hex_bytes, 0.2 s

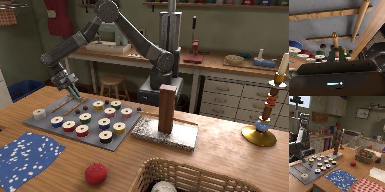R -354 508 914, 53 82 -22, 38 0 93, 10. Base. Camera 570, 0 48 88, 100 0 0

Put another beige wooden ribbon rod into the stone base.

5CC793897800800800FF4800800800
